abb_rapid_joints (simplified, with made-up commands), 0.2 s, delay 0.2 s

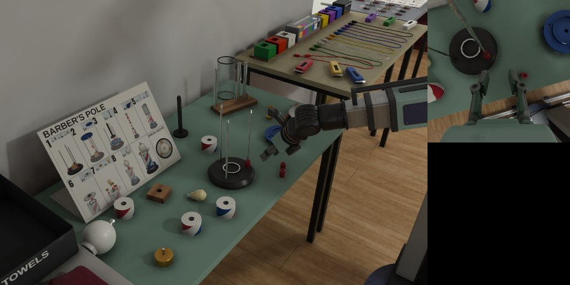R joints 65 73 35 35 -29 -50 55, 233 -582 105, -15 -54 -83, -96 27 0, 40. Torso joints 695. Base. Camera 1225 -81 893, -67 -49 -56, -59 80 0
MoveAbsJ [64.6,73.2,34.9,34.9,-28.9,-49.9,55.1], v10, fine, tool0;
g_MoveTo 40.0;
Set_torso [695.4];
Set_base [0.0,0.0,0.0];

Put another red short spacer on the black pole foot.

MoveAbsJ [60.4,73.4,44.7,44.7,-35.3,-63.2,79.7], v200, fine, tool0;
Set_base [-0.2,0.0,0.0];
